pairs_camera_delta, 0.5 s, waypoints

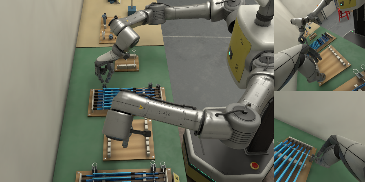R -150 -52 1394, -4 84 54, -100 -4 0, 0, tips 17 40 134, 18 61 135, 7 47 80, -11 43 71. L -38 164 1071, 0 70 72, 0 72 -70, 49, tips 13 -18 134, 25 -84 136, 7 -84 136, -11 -44 71. Base. Camera 1002, 0 -70 -71

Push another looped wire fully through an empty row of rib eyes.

R: position x=+20 y=-57 z=+28 grip=+4 thumb thumb_x=-1 thumb_y=-4 thumb_z=+0 index index_x=-1 index_y=+4 index_z=+0 middle middle_x=+0 middle_y=+0 middle_z=+0 ring ring_x=+0 ring_y=+0 ring_z=+0 | L: position x=+0 y=+1 z=+0 grip=+1 thumb thumb_x=+0 thumb_y=+1 thumb_z=+0 index index_x=+0 index_y=+0 index_z=+0 middle middle_x=+0 middle_y=+0 middle_z=+0 ring ring_x=+0 ring_y=+0 ring_z=+0 | base forward=+0 left=+0 turn_left=+0.0
